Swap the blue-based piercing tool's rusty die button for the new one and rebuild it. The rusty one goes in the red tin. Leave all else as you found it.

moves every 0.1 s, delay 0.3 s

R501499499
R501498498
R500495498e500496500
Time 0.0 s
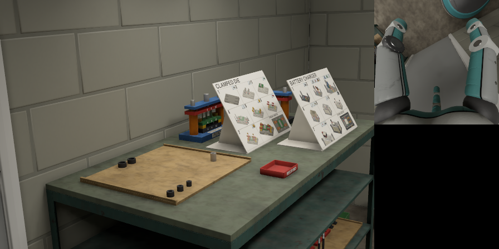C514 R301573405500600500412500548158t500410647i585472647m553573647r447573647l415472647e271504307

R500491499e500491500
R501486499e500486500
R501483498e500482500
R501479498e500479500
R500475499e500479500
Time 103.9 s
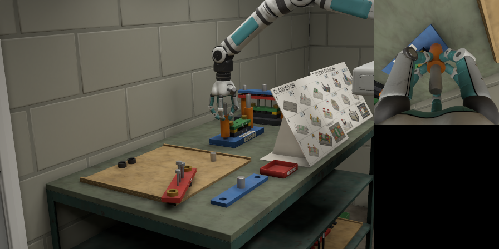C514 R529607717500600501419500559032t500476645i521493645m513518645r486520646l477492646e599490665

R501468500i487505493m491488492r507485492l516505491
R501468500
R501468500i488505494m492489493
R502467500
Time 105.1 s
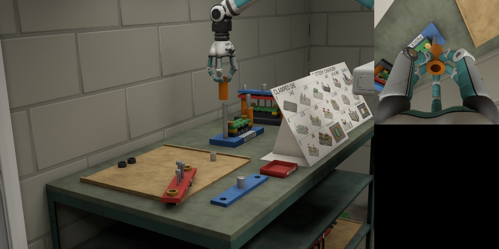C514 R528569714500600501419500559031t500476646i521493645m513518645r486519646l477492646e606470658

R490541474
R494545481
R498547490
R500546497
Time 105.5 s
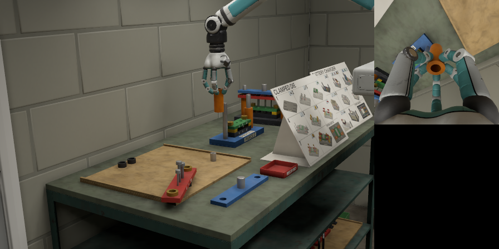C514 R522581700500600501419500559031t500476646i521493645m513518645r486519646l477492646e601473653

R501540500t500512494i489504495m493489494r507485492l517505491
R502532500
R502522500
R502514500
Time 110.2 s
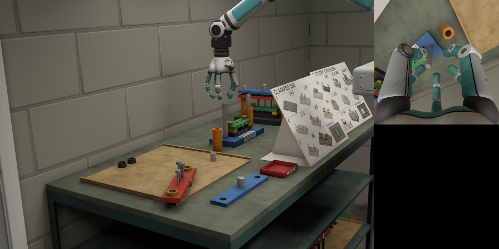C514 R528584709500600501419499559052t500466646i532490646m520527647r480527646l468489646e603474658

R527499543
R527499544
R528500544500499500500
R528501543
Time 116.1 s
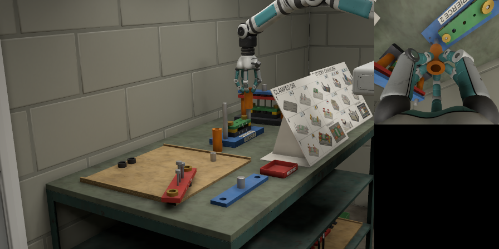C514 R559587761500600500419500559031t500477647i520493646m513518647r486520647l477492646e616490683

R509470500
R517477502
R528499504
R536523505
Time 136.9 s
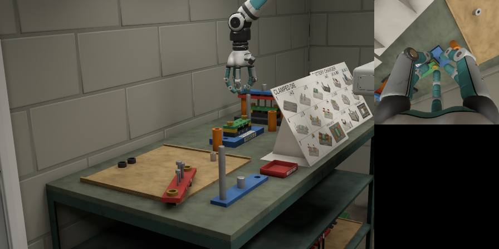C514 R544578696500600499419501559034t500475647i524492646m515520646r485521646l476492646e615457650

R513498550
R512498550
R512498550
R512498550
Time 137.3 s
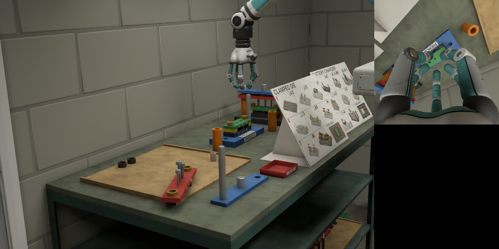C514 R549577718500600499419501559034t500475647i524492646m515520646r485521646l476492646e615463660

R513498549
R512501548
R511507544
R508517531
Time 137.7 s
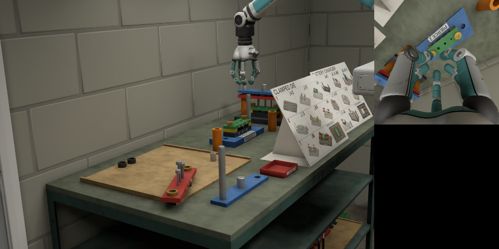C514 R554576740500600499419501559034t500475647i524492646m515520646r485521646l476492646e616472671

R505523517
R503521506
R501515500
R500507499
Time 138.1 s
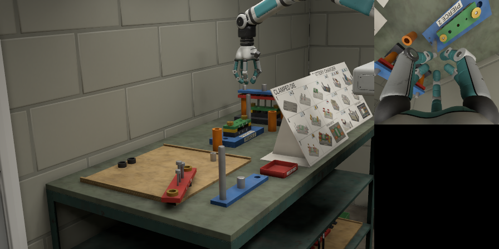C514 R558580759500600499419501559034t500475647i524492646m515520646r485521646l476492646e616487681

hold
hold
hold
hold
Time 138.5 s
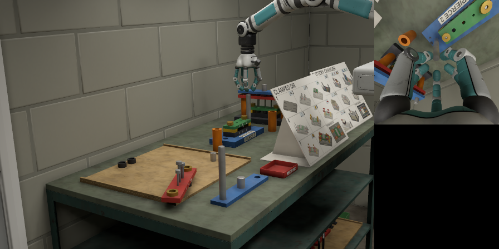C514 R559587761500600500419501559034t500475647i524492646m515520646r485521646l476492646e616492683

hold
R500499498
hold
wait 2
R502504499500500501500
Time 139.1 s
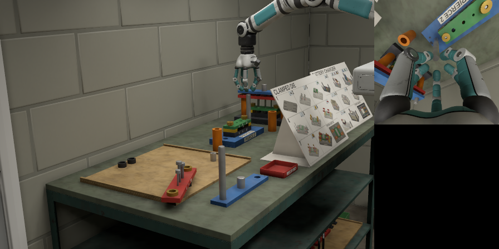C514 R558587761500600500419500559034t500475647i524492646m515520646r485521646l476492646e616492683

R503510498
R503514499
R501515499
R501514499
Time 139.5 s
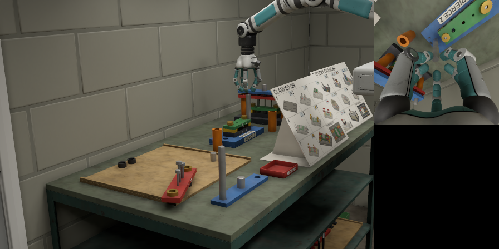C514 R558589761500600500419500559034t500475647i524492646m515520646r485521646l476492646e616491683

R501512499
R501506499
hold
hold
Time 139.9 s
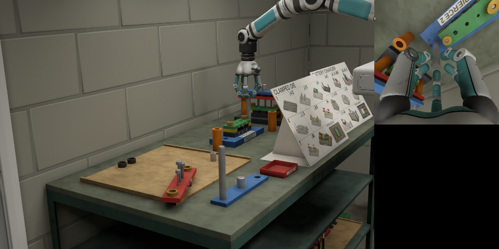C514 R559596760500600500419500559034t500475647i524492646m515520646r485521646l476492646e615494684

Rt500502499i499501500r500499500
Rt500506499i495502500m498497500r502496500l504501500
Rt500509500i492503500m496494500r504494500l507502500
Rt500511500i490503500m494491500r506492500l510503500
Rt500504500i495502500m494492500r506492500l509503500
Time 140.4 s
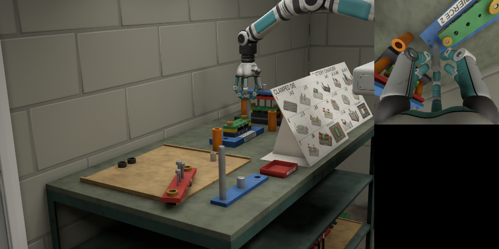C514 R559597760500600500419500559034t500476646i523493647m515520646r485520646l476492646e615495684

Rt500504500i494502500m497496500r503496500l505502500
Rt500505498i494502497m497497497r503495497l505502497
Rt500513493i484505490m490488490r509487490l515506490
Rt500520487i475508481m485479482r516478481l525509481
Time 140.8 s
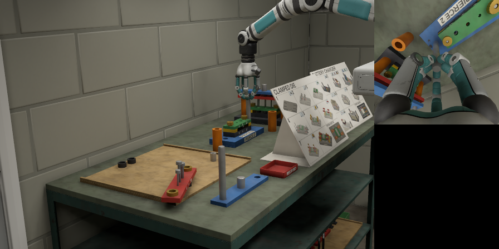C514 R559596760500600500419500559017t500484647i515495647m510513647r490514648l484494647e615495684

Rt500516490i480506486m488483487r513481485l520507486
Rt500514491i481505487m488484488r512482486l519506487
Ri482505488l519506488
Rr511482487
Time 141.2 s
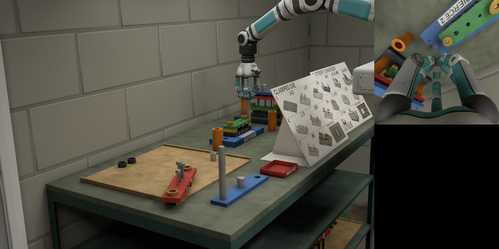C514 R559597760500600500419500559014t500487646i513496646m509512646r491514646l486495646e615495684

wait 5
R501490499
R501482499
R501472499t500515491i480505487r512481486l520507487
R501465498
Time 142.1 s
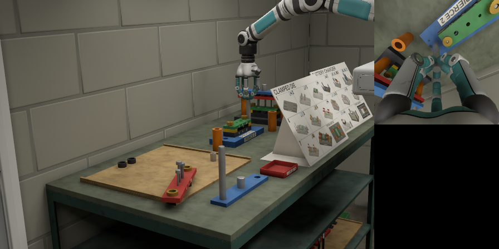C514 R559597760500600500419500559014t500486646i513496646m509512646r491514646l485495646e615495684

R500457495t500517489i478506484m486482485r513478483l523508484
R500455488t500519488i475507482m484479483r515476481l525509482
R499462473t500520487i474507481m484479482r516475480l526509481
R498473459l526509480
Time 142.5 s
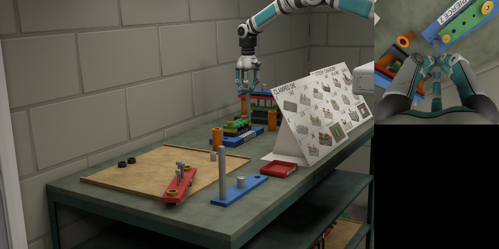C514 R559587760499600500419500559014t500486646i513496646m509512646r491514646l485495646e616490682

R497485451
R496494448
R496498447
R497498448
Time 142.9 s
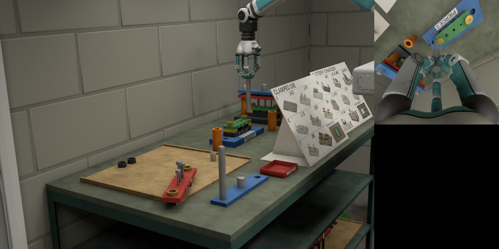C514 R558572750499600500419499559014t500487646i513496646m509512646r491513646l486495646e619474674

R497497448
R497498448
R497498448
R497498448
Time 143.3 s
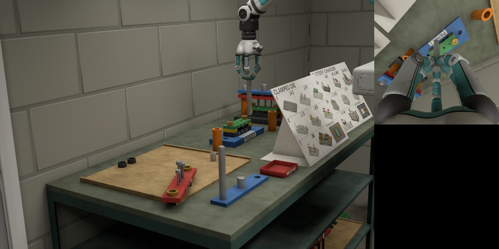C514 R556571727500600500419499559014t500487646i513496646m509512646r491513646l486495646e620460662

R497497448
R497498449
R497498449
R497498449
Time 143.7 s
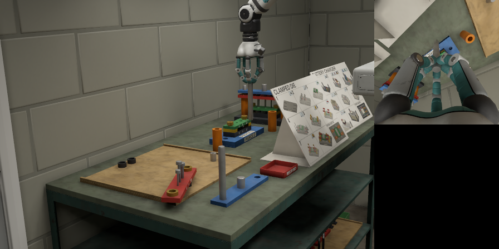C514 R554571704500600500419499559014t500487646i513496646m509512646r491513646l486495646e622452650

R497497448
R497498448500499501500r515475480l526510481
R498498449
R498498449
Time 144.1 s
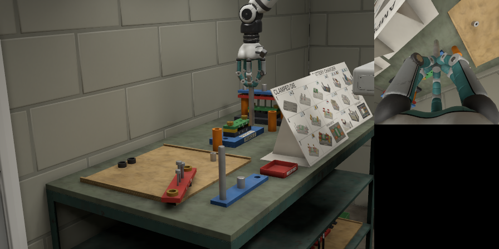C514 R552571681500600500419499559014t500487646i513496646m509512646r491513646l486495646e624447640

R497498449
R497498449
R497497449
R498497449
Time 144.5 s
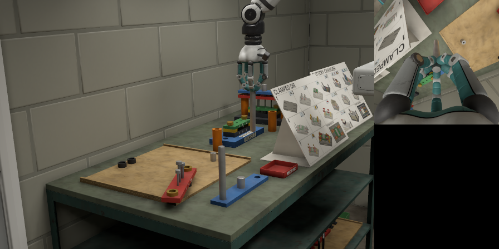C514 R551571659499600501419498558014t500487646i513496646m509512646r490513646l486495646e626443630

R498498449
R497499449
R497504450
R498511454
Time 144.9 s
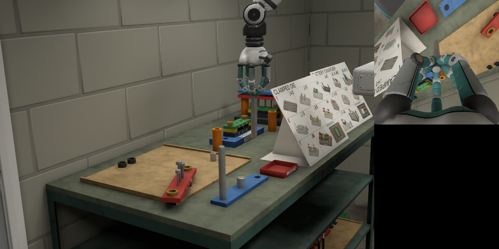C514 R549570636499600501419498558014t500487646i513496646m509512646r490513646l486495646e627441622

R499524466i475507482r515474479l526510480
R499535479
R500537491
R501531498
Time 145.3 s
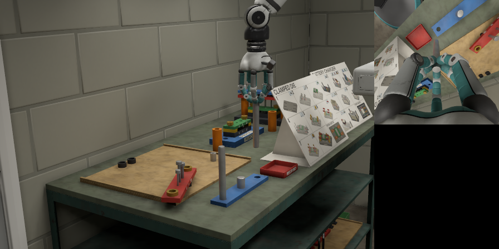C514 R548573614499600501418499558014t500487646i513496646m509512646r490513646l486495646e624442615

R502521501
R503513501
R502506500
hold
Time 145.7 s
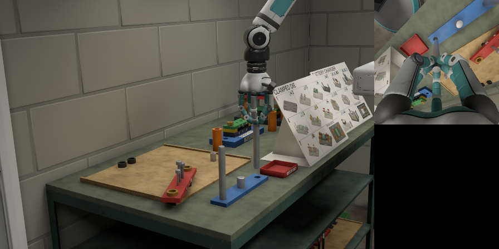C514 R547589608499600501419499558014t500487646i513496646m509512646r490513646l486495646e614449612

hold
hold
hold
hold
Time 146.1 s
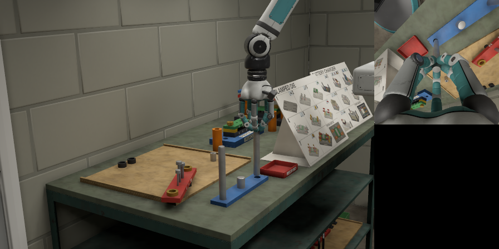C514 R547593608499600501418499558014t500487646i513496646m509512646r490513646l486495646e611451612

R502497501
R503498502
hold
hold
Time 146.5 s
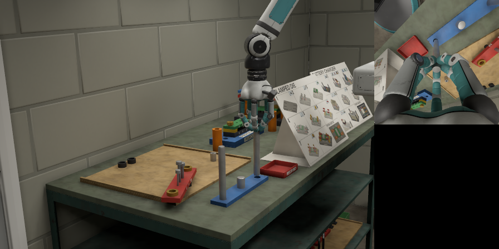C514 R547593608499600500418499558014t500487646i513496646m509512646r490513646l486495646e611451612

R501497500
hold
R501499500
R502501500
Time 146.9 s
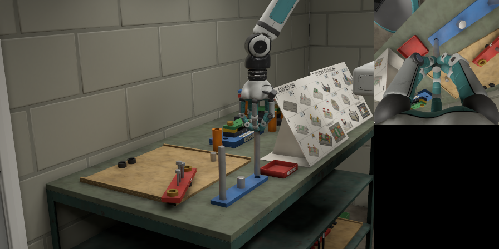C514 R547593609499600500418499558014t500487646i513496646m509512646r490513646l486495646e612451612

R502503500
R502504500i475506482
R501503500
hold
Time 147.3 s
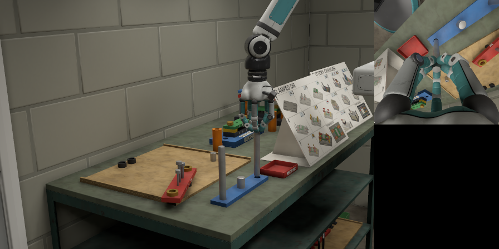C514 R547594608499600500418499558014t500487646i513496646m509512646r490513646l486495646e611451612

hold
hold
R502500500
R502502500
R502503500
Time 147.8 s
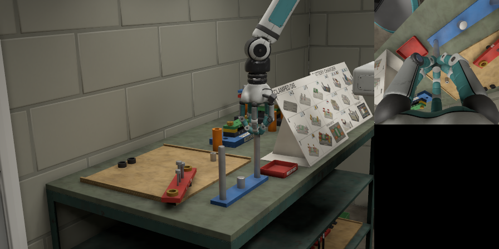C514 R547596608499600501418499558014t500487646i513496646m509512646r490513646l486495646e610452612

R501503500
Rt499521486i476506483r514473478
hold
hold
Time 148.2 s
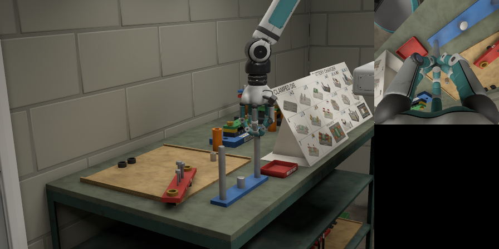C514 R547597608499600501418499558014t500487646i513496646m509512646r490513646l486495646e609453612

R502499501t500511494i487503493m492489493r508485491l514506491
Rt500501500i499500500m500499500r501500500l501500500
R502499500t500499500i501500500m500501500r500501500l499500500
Rm500500499
Rt500499499i500500499m500500499r500500499l500500499
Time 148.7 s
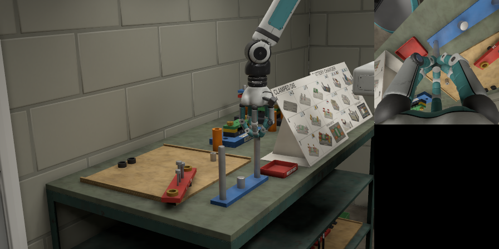C514 R547598608499600501418499558014t500486646i513496646m509512646r490513646l485495646e609453612

Ri501500499m500500499r499500499l500500499
Rt500495499i505498499m503504499r497503499l496499499
Rt500491500i510496500m506508500r494507500l491497500
Ri508497501
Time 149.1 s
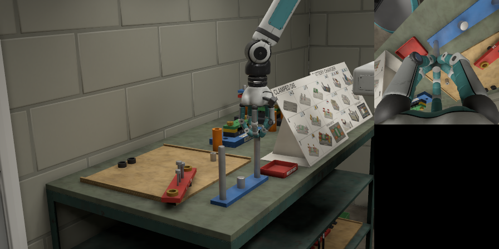C514 R547598608499600501418499558019t500484646i515495646m510514646r489515647l483494646e609453612

Rm503504502r498503501l496499501
Rm500500501
Rr501499500
Rm499499500
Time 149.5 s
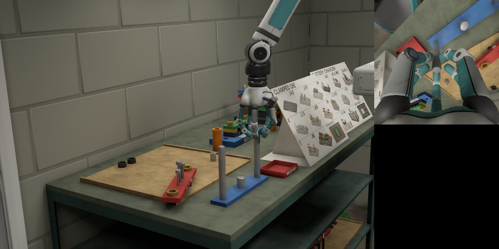C514 R547598608499600501418499558035t500476646i523492646m515520646r484521646l476492646e609453612

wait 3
R501492500t500498500i502500500m501501500r500501500l499500500
R501484500500501500500
R502478501500502500500
R502475503500504500500
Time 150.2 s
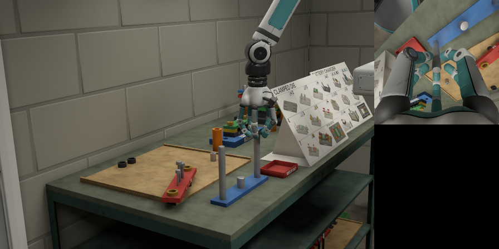C514 R547598608499600501418499558034t500475646i523492646m515520647r485521647l476492646e609453612

R501473511500509500500
R499474522500515500500
R497485536500521500500
R497498546500526500500
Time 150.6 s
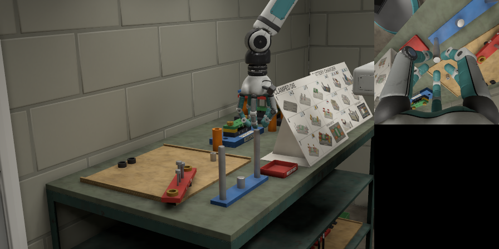C514 R547588609499600501422499562037t500473646i525492646m515521647r485522647l475492646e614449612

R497505551500531500500
R496506551500533500500
R497506550500535500500
R497505550500537500500
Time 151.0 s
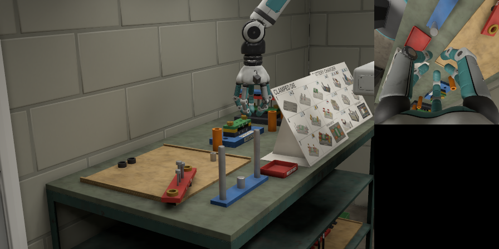C514 R546584626499600501447499585037t500473646i525492646m515521647r485522647l475492646e617447619

R497506551500539500500
R496506551501541500500
R497506550501541500500
R497505550500541501500
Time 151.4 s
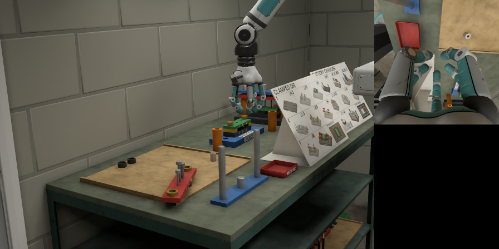C514 R543587648500600500499500600037t500473646i525492646m515521647r485522647l475492646e613451628

R497505550500542501500
R497506550501542500500
R497506550501541500500
R497506551500540500500
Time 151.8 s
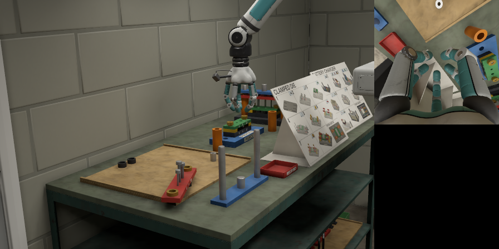C514 R541590670500600500558500581037t500473646i525492646m515521647r485522647l475492646e610456639

R497505551500539500500
R497506550501537500500
R497506550501535500500
R497506550501533501500
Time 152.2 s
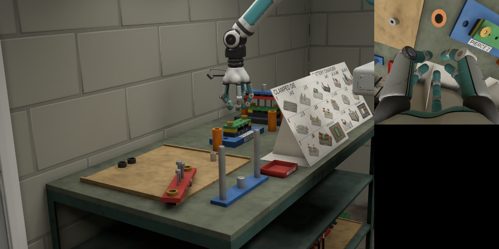C514 R539593692501600499595500532037t500473646i525492646m515521647r485522647l475492646e607464650

R497510548501529501500
R497515542500525500500
R498521529500519500500
R500525516501514500500
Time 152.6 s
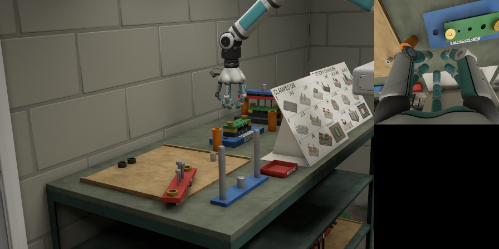C514 R537596714500600500598500481037t500473646i525492646m515521647r485522647l475492646e605475661

R501521506501508500500
R501515501501504501500
R501507499
hold
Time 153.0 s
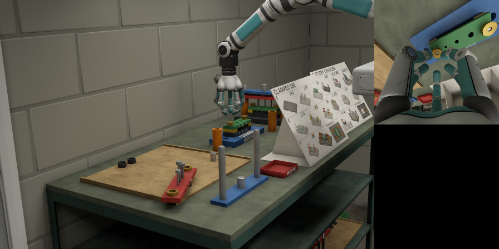C514 R536606725501600499589499455037t500473646i525492646m515521647r485522647l475492646e602489669

hold
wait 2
R501504501
R501509502499499500500
R502511501
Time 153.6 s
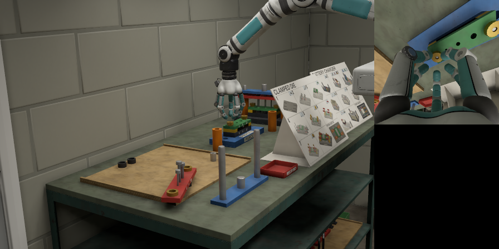C514 R535609725500600500589500453037t500473646i525492646m515521647r485522647l475492646e602491670

R502511500
R501510500
R501508500
R501505500
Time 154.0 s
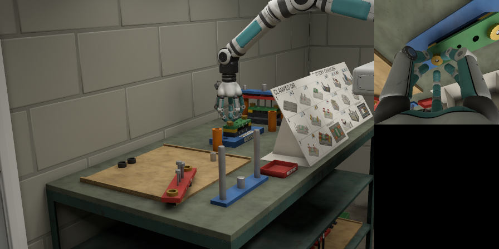C514 R535612726500600499589499454037t500473646i525492646m515521647r485522647l475492646e601495671

hold
hold
hold
R502499500500498500500t500503500i497501500m498497500r502497500l503501500
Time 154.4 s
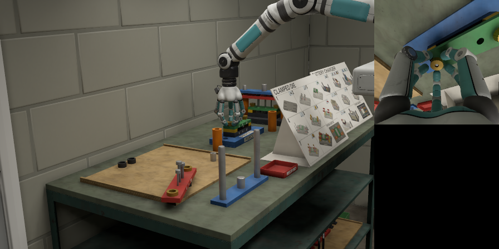C514 R535616726500600499589499454037t500473646i525492646m515521647r485522647l475492646e600497671

R502499500500496500500t500504500i495501500m497496500r503496500l505501500
R501499500500495500500t500504500m497496500r503496500
R501498499500495500500t500504500i495501500m497496500r503495500l505502500
R501499499500491500500t500504500i496501500l504502500
